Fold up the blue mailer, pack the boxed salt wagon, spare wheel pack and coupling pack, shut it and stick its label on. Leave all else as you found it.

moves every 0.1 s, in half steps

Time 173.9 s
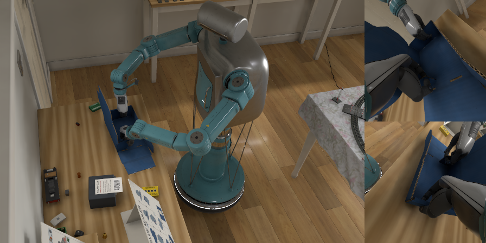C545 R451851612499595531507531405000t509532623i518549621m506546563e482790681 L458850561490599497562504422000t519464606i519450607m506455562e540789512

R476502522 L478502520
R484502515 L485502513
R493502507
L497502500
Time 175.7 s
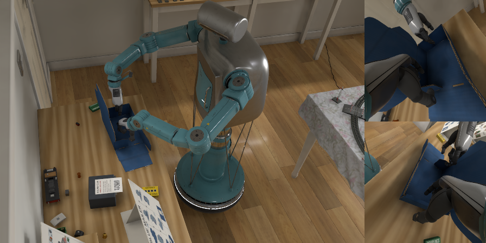C545 R445841614497597524514524404043t514506624i515586626m506543572e480786683 L459839563490599495574504433036t515488615i515418614m506456572e540785511

R499442501473510497500i500502500 L538470503503476497500t499505505
R503444497472516496500t501500500i500501500 L549482504502468496500t498501500m500500501
R505464476479524498500m500500501 L555492504503466494500
R508490455486530499500 L554496505503466494500t501501499
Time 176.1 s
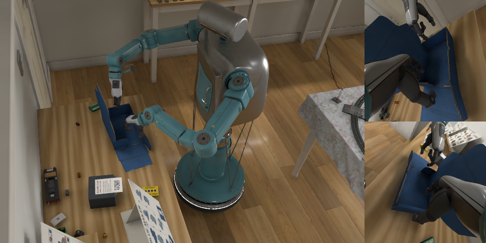C545 R445832611500600507500507400044t515506625i515587626m506544574e481786691 L470836564494600495587503451040t513491617i515415618m506457574e546784506

R510504442490534501500 L552498504503466494500e523504487
R510508442491534502500 L551498505503466494500
R509516451493530501500 L552498507503464494500
R506528462493526501500 L552496507502464496500
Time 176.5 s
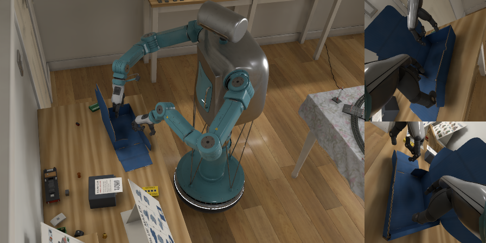C545 R447834600500600502479502402044t515506625i515587626m506544574e482789687 L479835565498600496596501472041t515492617i515415618m506457574e551786504

R504546475496516501500e506520489 L552498504502466496500
R503562489e509522492 L552498504503466494500
R500572497 L551498505503466494500
R500574500 L552496507502466496500
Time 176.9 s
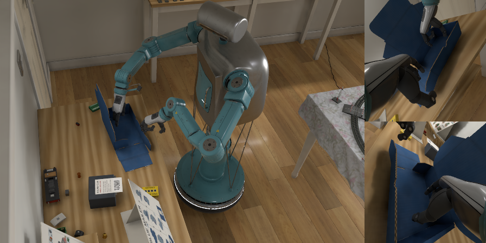C545 R448846597500600500472500404044t515506625i515587626m506544574e484794684 L491834566502600499600498498041t515492617i515415618m506457574e553789503

R500560500 L554498505502466496500
R500538500 L548498505502468496500
R500524500 L530498503502480496500
R500524503
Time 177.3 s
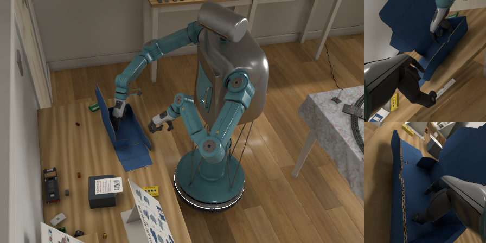C545 R448854596499600500472499404044t515506625i515586626m506544574e486797683 L501833567504600501598496520041t515492617i515415618m506457574e554792505

R500530503
R501534504501500499500i500503500
R501536507t499503500 L497502500500500500500
Ri500505500
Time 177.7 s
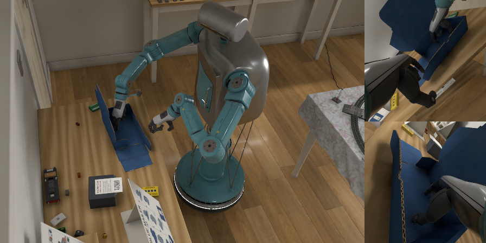C545 R447854596499600499472499404045t515504624i515584625m506544574e486798682 L501834567504600501598496520041t515492617i515415618m506457574e554792505

Rt499504500i500506500
Rt499505500
Ri500507499
Rt499505500
Rt499506501i500507500 L496500498
Ri500507500 L496498498
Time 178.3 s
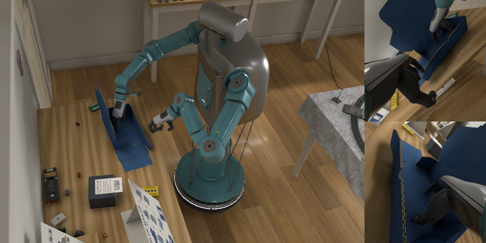C545 R447855596500600499472499404045t515504624i515585625m506544574e486798682 L501834567504600501598496520041t515492617i515415618m506457574e554792505

Rt499506501i500508500
Rt499506501i500508500
Ri500508500
Rt499507500
R501536504500500497500i500508500 L494506500500494497500
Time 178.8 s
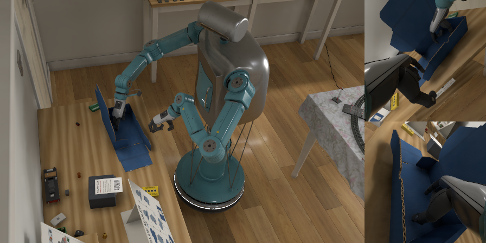C545 R447854596500600499472499404045t516505624i515586625m506544574e486797682 L501833567504600501598496520041t515492617i515415618m506457574e554792505

R500536506499500490500 L491514502502484493500e482504513
R500538506498500486500 L491534502502484493500
R498538504498500483500 L493562501
R498540504498498483500 L490564492501498499500
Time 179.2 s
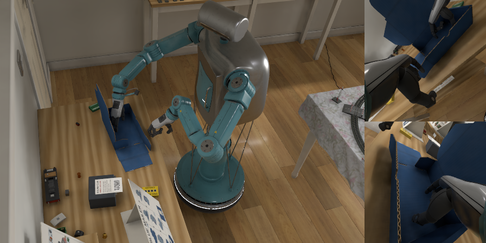C545 R447855596509600497471500404048t515504624i515591626m506544574e486797680 L500842568508600502596492528041t515492617i515415618m506457574e552795508

R500540506497498484500t500508501i500498500m500500499 L481534476
R501540507497500484500t500513500i500491500m500500497 L471508465
R501542507497500484500t500519500i500485500 L459500467
R504542507496500487500i500484501m500500497 L450498475
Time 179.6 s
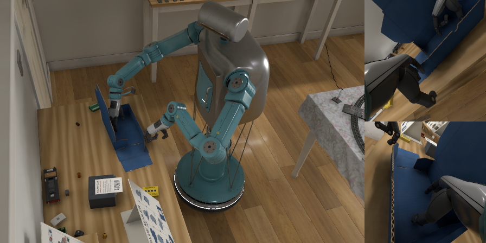C545 R446854596519598494472500404048t516503624i516590625m506544572e486797677 L494844562508600502596492528041t515492617i515416618m506457574e555795506

Rt500518500i500486500m500500497 L445498487
R507542507t500517500i500488500m500500497 L443498500i500498500e465494515
Rt500519500i500486500m500500497 L444500513
Rt500518500i500488500m500500497 L449500527i500498501
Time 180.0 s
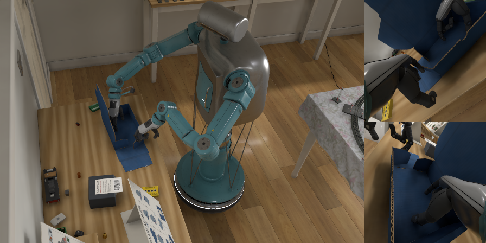C545 R446854596520598494472500404048t516503624i516588626m506544568e486797676 L483844563508600502596492528041t515492617i515415618m506457574e548794509

Rt500516500i500490500m500500497 L460502539
Rt500515500i500491500m500500497 L471504545
Rt500514500i500492500m500500497 L482506549i500499500
Rt500513500i500493500m500500497 L495508548
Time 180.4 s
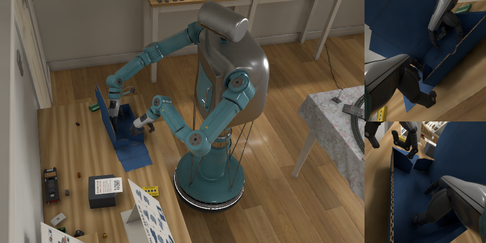C545 R446854596520598494472500404048t516503624i516588625m506544565e486797676 L478844573508600502596492528042t515492617i515414618m506457574e540796517

Rt500512500i500494500m500501498 L506510546
Rt499511501 L514508539500500500500
Rt499510501i499496501m500501500 L517506528e491504514
Rt499508501i499497501m500500502 L513504518i500501499
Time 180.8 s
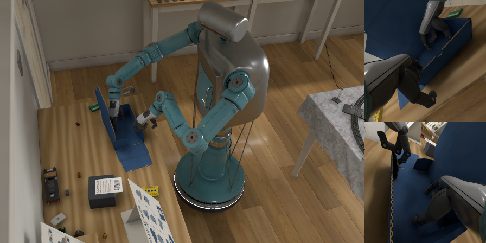C545 R446854596520598494472500404048t516503624i516588625m506545563e486797676 L482845580507600502596492529042t515492617i515413618m506457574e538799522

Rt499507501i499498501m500499503
Rt500510500i500496500m500499503 Li501502499
Rt500514500i500492500 Li501504500
Rt500520500i501486500m500500499
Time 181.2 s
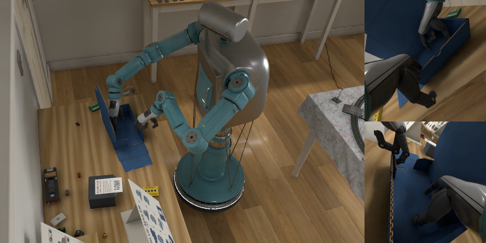C545 R446854596520598494472500404048t516503624i516588626m506544566e486797676 L482845581507600502595492529042t515492617i515412617m506457574e537799522

Rt500519500i500487500m500501498 L491500490500502500500t500495492
Rt500516500i500489500 L476498471500506503500t500494499i501508500
Ri500490500m500501498 L473496449498512504500t500487500i501515498m500500497
Rt500514500i500491500 L483494437498518507500t501483502i502521496
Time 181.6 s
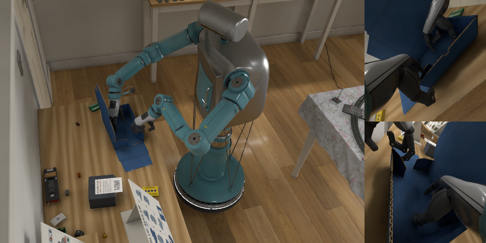C545 R446854596520598494472500404048t516503624i516587626m506545564e486797676 L479845575506600501597494524033t515486614i515420617m506456573e540797518

Rt499514500i499492500 L497488438498524510500t501484499i502518496m500500497
Rt499513500i499493500m500500499 L510484445498528510500t501489497i501510496m500500497
Rt499512500 L515474454500532508500t501494495i501504494m500500497
Ri500494500 L518460460501536507500t500510493i499489495m500500504
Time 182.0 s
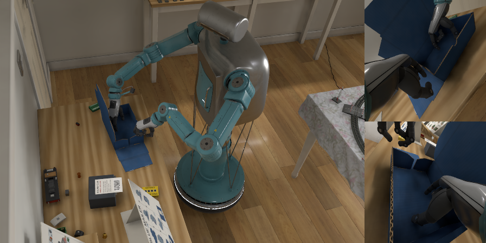C545 R446854596520598493472500404048t516503624i516587625m506545563e486797676 L481839562498600500600502501007t517469612i517437610m506456569e550791506

Rt500511500i500495500 L503464462501536507500t499517497i498483498
Rt500510501i500496500m500500501 L481484461500536506500t499517499i498484501
Rt500508501i500497501m500499502 L464500457498534504500e515468481
Rt499507501i499498501m500499503 L460506456500534506500
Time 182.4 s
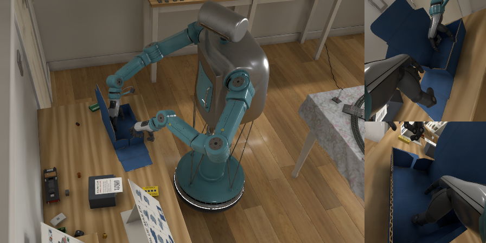C545 R446854596520598494472500404048t516503624i516588625m506545564e486797676 L478835555494600500597506477032t516486609i515421610m506456574e557783499

Rt499506501m500499504 L464510454500534506500
Rt499509501i499497500 L471516453498534504500
Rt500512501i500493500 L478522455498534504500
Rt500518500i501489500m500500499 L484528455499534501500
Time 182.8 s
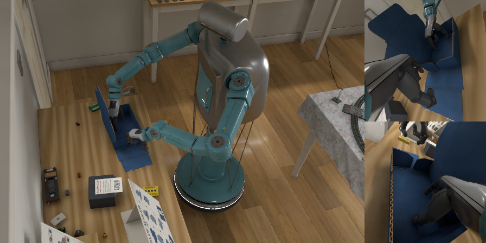C545 R446854596520598494472500404048t516503624i516587626m506544567e486797676 L472839545490599502587509451034t516487609i515420610m506456574e559779497

Rt500519500i501487500m500500497 L491534454499534501500
Ri500488500 L495538453499534501500
Rt500518500m500501497 L498540453497534500500
Ri500489500 L498540456497536500500
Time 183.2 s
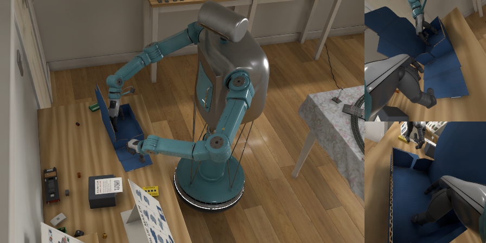C545 R446854596520598494472500404048t516503624i516587626m506544564e486797676 L472846535490599502572509431034t516487609i515420610m506456574e558781498

Rt500517500 L497532467499528501500
L499516484500514500500
Ri500490500
hold
hold
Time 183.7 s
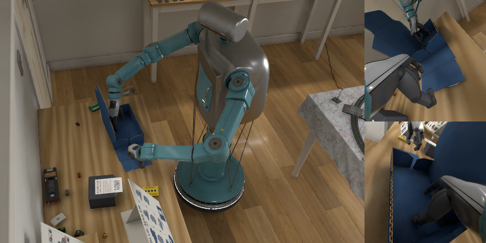C545 R446854596520598494472500404048t516503624i516587626m506545563e486797676 L472849532490599503565509424034t516487609i515420610m506456574e557784499

Rt500516500
L496504498
L496506498
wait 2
L497502500
hold
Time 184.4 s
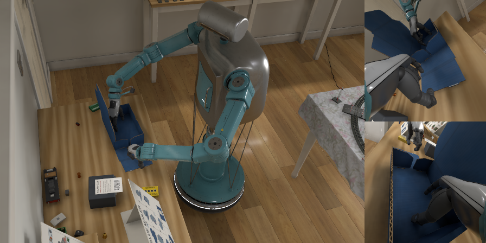C545 R446854596520598494472500404048t516503624i516587626m506545563e486797676 L472849532490599503565509424034t516487609i515420610m506456574e557784499

L496508498
R508542506 L496528498505500506500
L497548500511500509500
R510542505 L499548499508498506500
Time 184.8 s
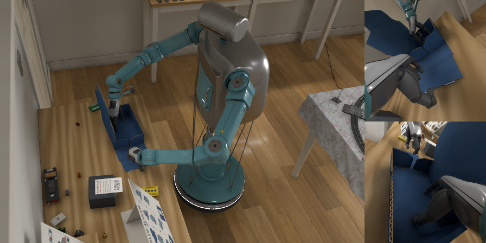C545 R446854596520598494471500404048t516503624i516587626m506545563e486797676 L472855532486599508564515425034t516487609i515420610m506456574e558788501

Rt500515500i500491500 L496532501e497512506
R510542502i500492500 L493514507
Rt500514500 L491506511
R510542502i500494500 L489504515
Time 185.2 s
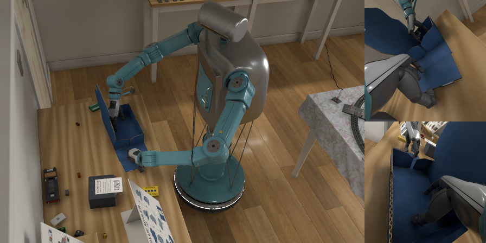C545 R446854595520598493471499404048t516502624i515586625m506545563e486797676 L471858534485599508565516425034t515487609i515420610m506456574e557789502

R511542503t500513500i500496500 L489504515
R511542503t500511500i500498500 L489504518t500499500
Rt500510501i500500501m500500502 L489504521t500497500
Rt500509501m500499503 L489500521
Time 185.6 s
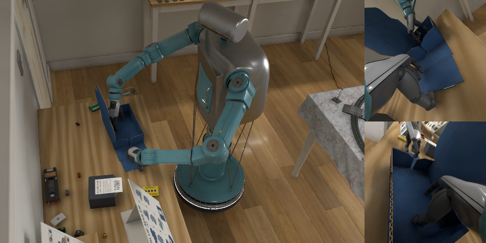C545 R447854595520598494471500404048t515501624i515585625m506545563e486797676 L471857535486599507565515425038t514491610i515420610m506456574e556789502

Rt500508501i500501501m500499504 L489494518t501494499
Rt501508501i501503500m500499504 L491486517504502502500t502493498
Rt501509501i501502500m500500503 L489478518t503492496
R511542506502498496500t501510501i501501500 L488474519504500502500t503491496
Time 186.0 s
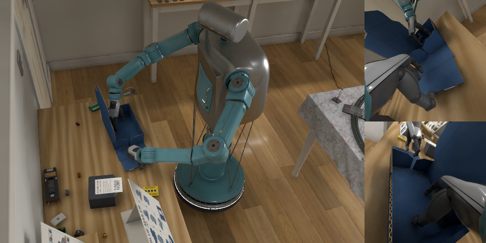C545 R446854595520598493471499404048t515500624i515584625m506544568e486797676 L471855536485599507564515425039t513492612i515420610m506456574e556788501

Ri500502500 L486474523504500502500t504490495
Rt500509501 L486476526504500502500t504489495
Rt500508500i500503500m500500501 L486476529t504489494
Ri501503500m500500502 L484480533506500503500t504489494
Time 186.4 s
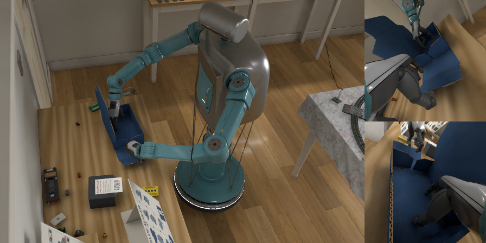C545 R447854595520598494471499404048t514501624i514584625m506544569e486797676 L470848537485599508564516425036t515489609i515420610m506456574e557785500

Rt501507501 L484488533t504490495
Rm500500502 L487502528
Ri501502501 L491514517t502497499
Rm500500502
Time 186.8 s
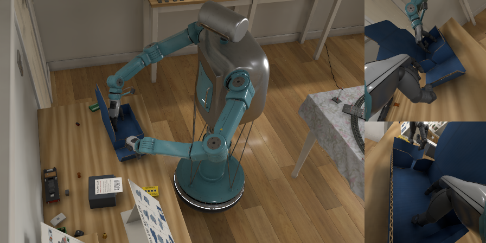C545 R447854595520598494471500404048t515502624i514585625m506544571e486797676 L468844541483598509564518425025t518478605i515420610m506456574e555784500

Lt500502501
Rt501507500i501502500 L499518501t499503502
R508542506t501510500i501499500m500500499 L506514486504500502500t499504503
R507542507t501511500i501498500m500500497 L511510471506500503500t498506504
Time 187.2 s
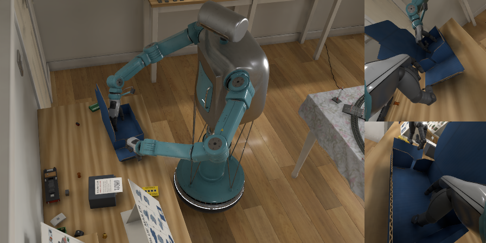C545 R446854595520598493471499404048t515502624i515585625m506544572e486797676 L469845539483598511564519425028t517482607i515420610m506456574e557784500

R508542509t500510501i500499501 L511510468501500499500t499506504e517496492
R507542510t500508501i500500501m500500497 L508514471497500497500e507492496
R507542510 L506534473497500497500t499502501
R507542510t499507501 L505556479
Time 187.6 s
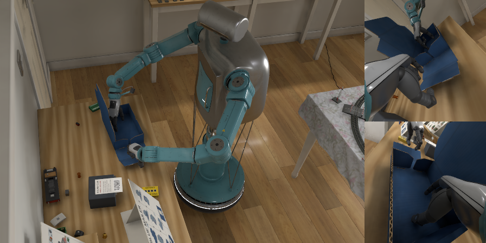C545 R446854596520598493472499404047t516503624i515586626m506544569e486797676 L472850533484598510564518425033t516487610i515420610m506456574e559785499

Rt499510501i500496500 L501556489
Rt499514500i500492499m500500498 L494542500
Rt500516500i501490500m500500497 L487526515
L480512526
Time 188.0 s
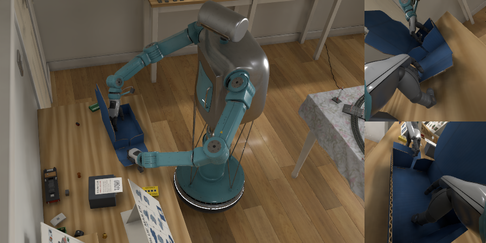C545 R446854596520598494472500404047t516503624i516586625m506544567e486797676 L471857534484598510564518425033t515486610i515420610m506456574e558789502

Rt499513500i500492500m500500497 L482506527
R508542509t499511500i500495500 L486502521
Rt499510500m500501498 L491502511
Rt499509500i500496500
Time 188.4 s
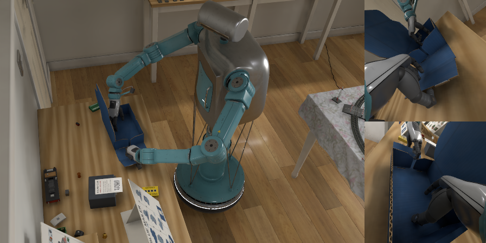C545 R446854596520598494472500404047t516503624i516587625m506545564e486797676 L469857538484598510564518425033t515486610i515420610m506456574e555790503

Rt499508500i500498500m500500501 L497502500
Rt499506501m500499503 L497502500
Rt499505501i499500500m500499504 L496500498t500503504i500497505
Rm500499504 L494488500504500496500t500507510i500491513
Rm500500504 L491472502509498495500t500511514i500489514
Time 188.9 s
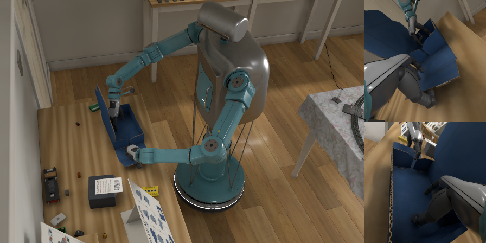C545 R446854596521598494472500404047t516503624i516587625m506544568e486797676 L469856538485598511564518425038t515489614i515416616m506456574e555790503

Rt499504501m500500504 L491458505510490499500t499517511i500484509
Ri500501500 L493452507508480503500t499517505i500485502e518470478
Rm500500502 L492446512507474505500t498515499i500489499
L491444517505470506500t502509498i501494499
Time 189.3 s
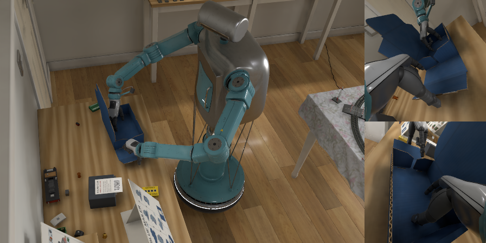C545 R446854596521598494472500404047t516503624i515587625m506544571e486797676 L467847540483597515571523433066t514508624i515398625m506456574e558784499

Rm500500501 L492444524505468506500t502507498
L493446531506468503500i500498499
L491454535504466502500t502502499e504494496
L487460536501464501500t500498501
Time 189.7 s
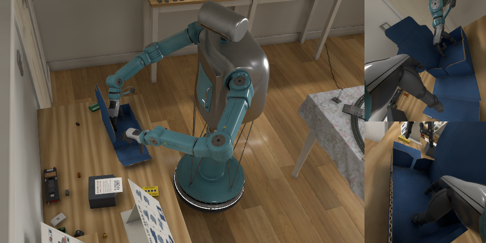C545 R446854596521598494472500404047t516503624i516587625m506544572e486797676 L466833546476596512585527455076t516516622i515395624m506456574e560777497

L484466536500460500500t500496501
L484470539500460500500
L484476539501460501500
L487480539501462501500
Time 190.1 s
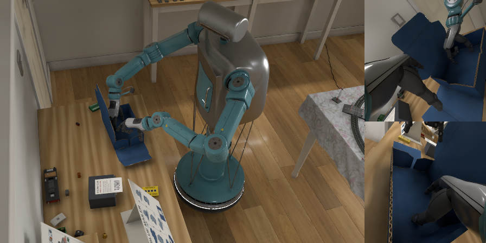C545 R446854596521598494472500404047t516503624i516587625m506544572e486797676 L464826554473596505594528481072t516513622i515394623m506456574e555784500

L487486539500462500500
L488492538500462500500
L491498535500462500500t499500500
L492502529500464500500e452520546
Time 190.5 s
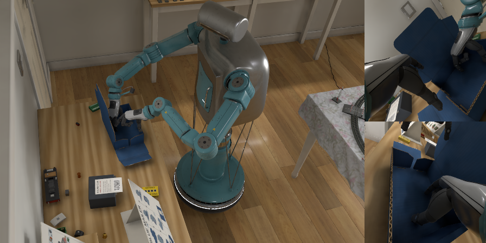C545 R446854596521598494472500404047t516503624i516587625m506544572e486797676 L462823562472596498596528508072t516512623i515394623m506456574e546791509

L492508524502466496500
L494512517502468490500
L495520510504472480500
L494524503507480472500
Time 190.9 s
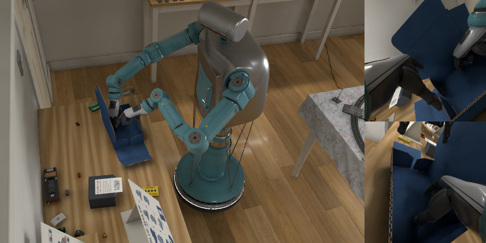C545 R446854596521598494472500404047t516503624i516587625m506544572e486797676 L462825566477597494593524529072t515512623i515394623m506456574e537794518

L499526499504488469500
L507526499500496470500
L521524502498500483500
L531520507497498497500
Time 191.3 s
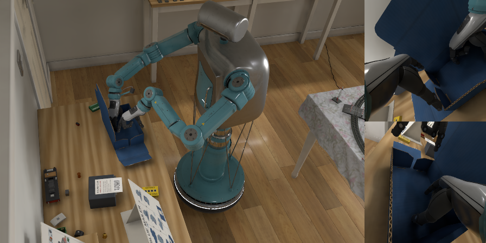C545 R446854596521598494472500404047t516503624i516587625m506544572e486797676 L465830567499600494593503536072t515512623i515394623m506456574e534794521

L535520509497492503500
L532520511497486506500e507516505
L526522514494482514500e505520512
L521526514488482522500e505526517
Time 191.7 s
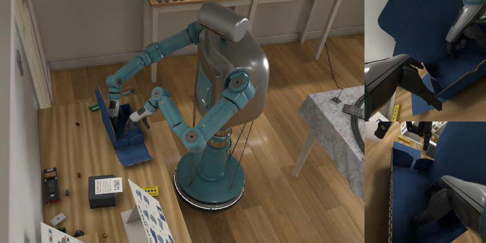C545 R446854596521598494472500404047t516503624i516587625m506544572e486797676 L472834569493599491589510544072t515512623i515394623m506456574e536798522

L514528509483488529500
L507524505483494529500
L503516503491498519500
hold
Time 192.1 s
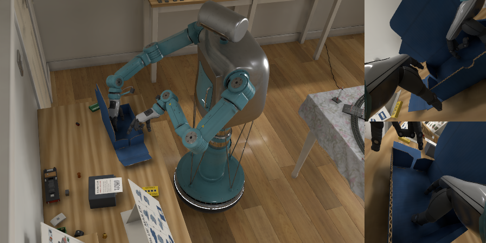C545 R446854596521598494472500404047t516503624i516587625m506544572e486797676 L474838570475595480582531548072t515512623i515394623m506456574e538803525

hold
hold
hold
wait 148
L497500494501500499500
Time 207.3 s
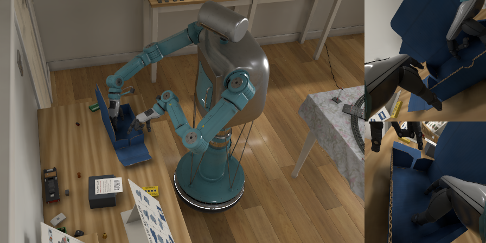C545 R446854596521598494472500404047t516503624i516587625m506544572e486797676 L474838570475595480582532548072t515512623i515394623m506456574e538803525

L507490475513502496500
L516478455529506496500
L521474446536510495500e566466415
L523474444537510493500
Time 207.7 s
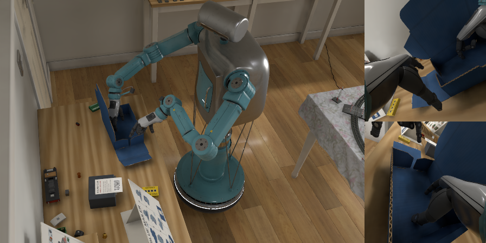C545 R446854596521598494472500404047t516503624i516587625m506544572e486797676 L478834563477597497585521549072t515512623i515394623m506456574e547799513

L520480444537510493500
L520488444537508493500
L520498441536504492500
L517506441536502492500
